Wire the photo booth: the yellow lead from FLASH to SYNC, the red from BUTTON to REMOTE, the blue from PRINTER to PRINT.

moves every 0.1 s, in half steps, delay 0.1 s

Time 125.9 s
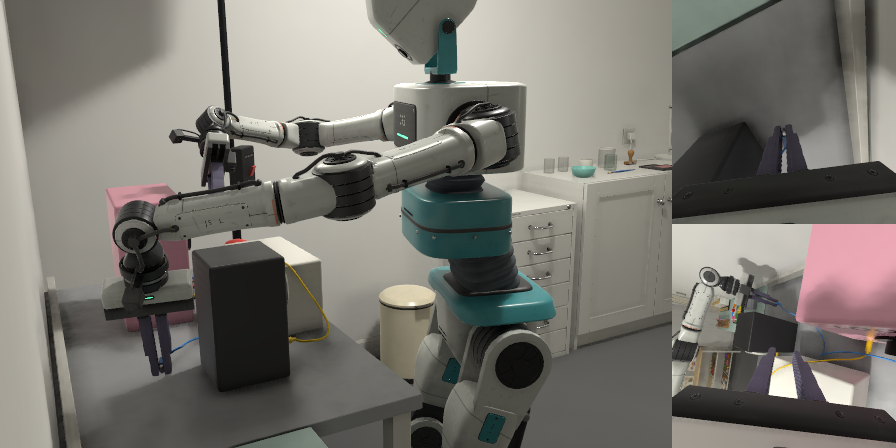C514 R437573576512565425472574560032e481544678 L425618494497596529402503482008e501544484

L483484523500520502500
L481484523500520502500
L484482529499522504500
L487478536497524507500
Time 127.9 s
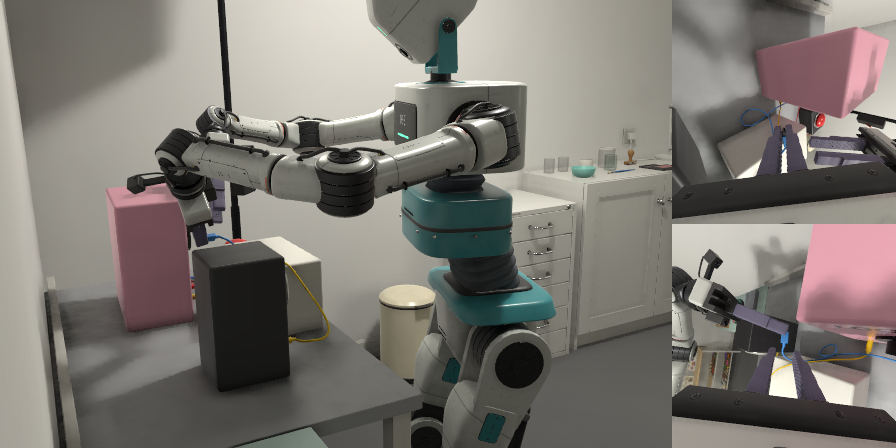C514 R437573576512565425471574560032e481544678 L431581563495572569466434566008e501542484

L505496509
hold
hold
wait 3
R502510488500498500500
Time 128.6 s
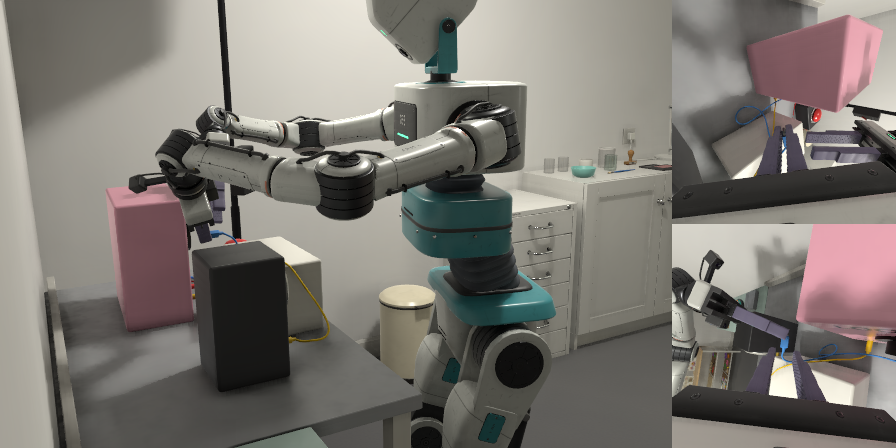C514 R437573576512565425471574560032e481544678 L432581565496570571468432566008e501543484

R505520477
R506526471
R506524471498498502500
R504524473
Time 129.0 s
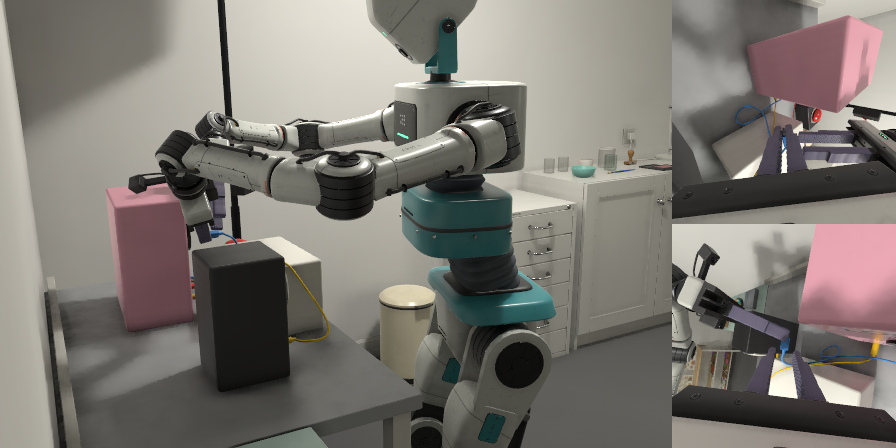C514 R438577571513565425471574560032e480546675 L432581565496570571468432566008e501543484

R505520477500500500500
R504512485
R501506494
hold
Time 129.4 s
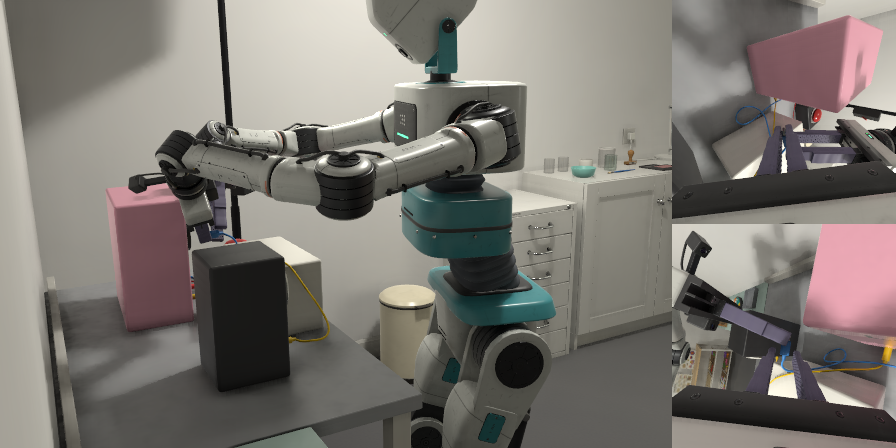C514 R439581567513565425470575560032e480548672 L432581565496570571468432566008e501543484

hold
R500500498500500500468
hold
hold
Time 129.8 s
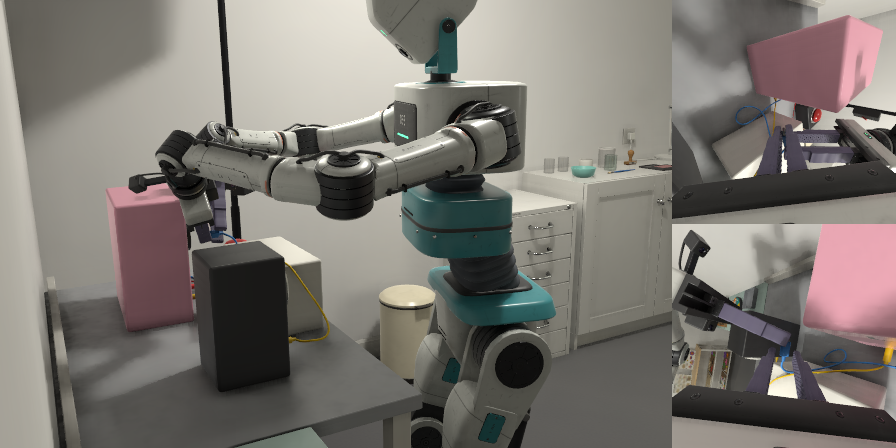C514 R439581566513565425470575560029e480548672 L432581565496570571468432566008e501543484

hold
hold
hold
L500500500500500500518
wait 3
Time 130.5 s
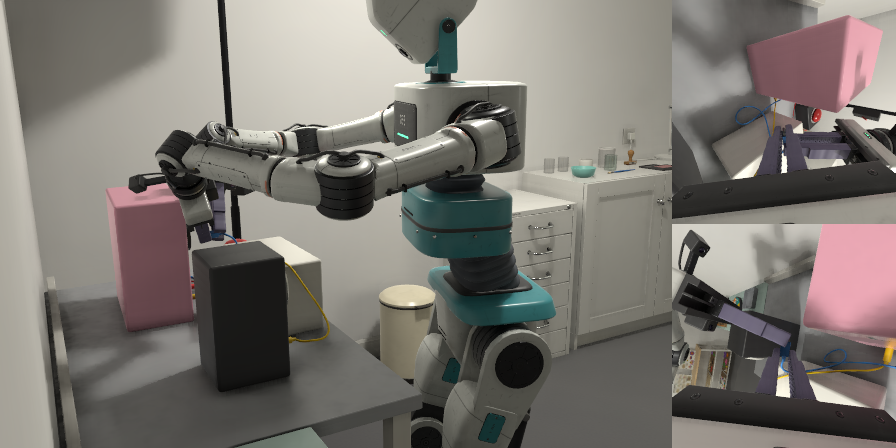C514 R439581566513565425470575560016e480548672 L432581565496570571468432566016e501543484

hold
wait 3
L501494494
L501480480
R498502510504498501500 L506464463498500500500
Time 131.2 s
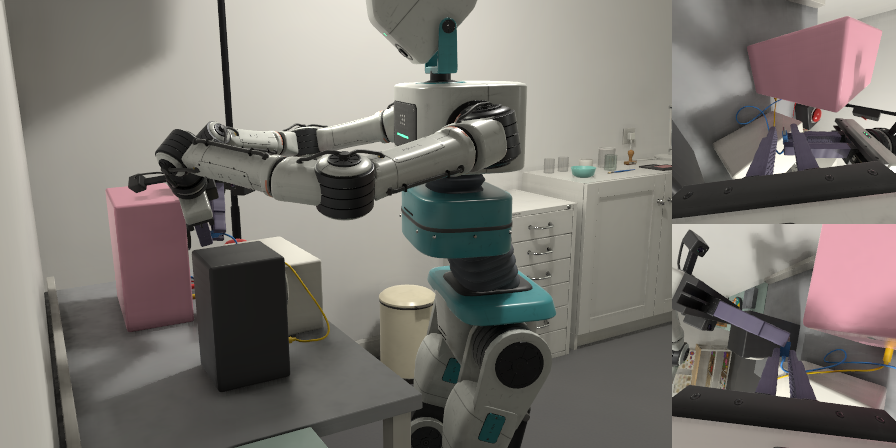C514 R439581566513565425470575560016e480548672 L432580564496570571468432566026e501543484

R494504527513496506500e497478505 L518452445496502501500
R486506553526490512500e495460505 L539452437492502499500
R476510581539486518500e492448501 L565460439484502499500
R471514598546484523500e494446503 L582470443478504499500
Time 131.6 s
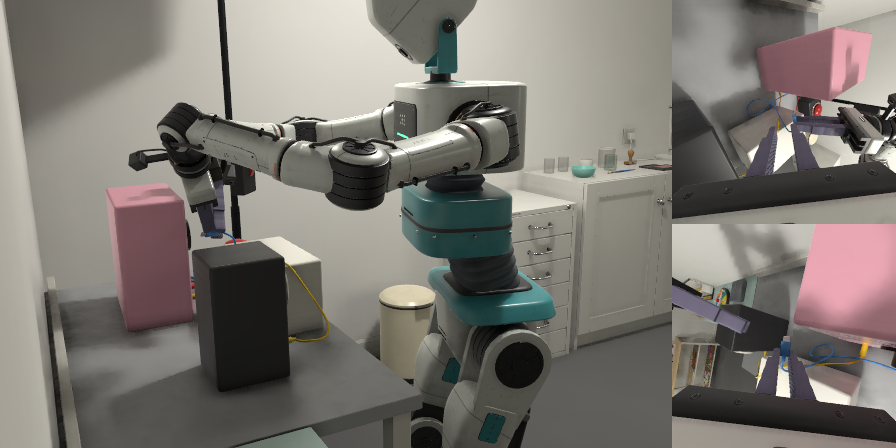C514 R436582575512576436462563567016e479544672 L438570552497574567468435569026e506538477

R470514606548482525500 L587476446476504500500
R477518609549482527500 L588478444474504500500
R489524609547482527500 L588480440474502500500e554466459
R510534602538482522500 L586482440473502498500
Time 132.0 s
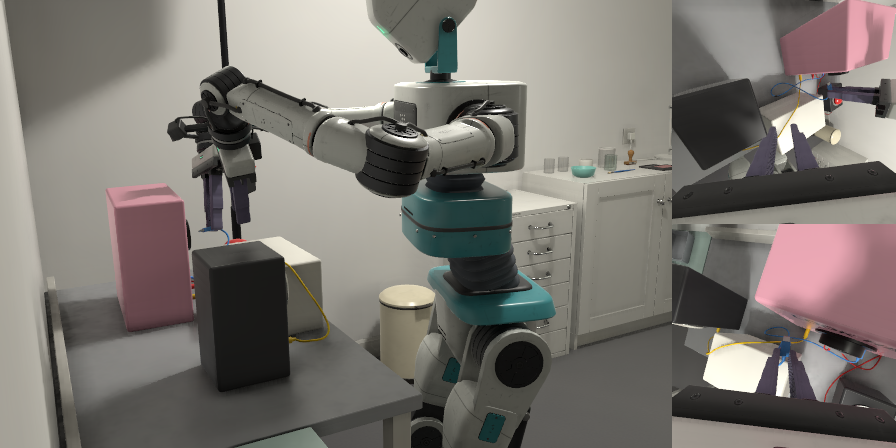C514 R431586598502595468443527578016e479533675 L457564539497585552471449581026e517532466

R532544588527482516500 L585484438473502498500
R552552571517484507500 L585484436473500498500
R567556554510488500500 L587484434473500498500
R577554543505490495500e534510551 L583484436473500498500
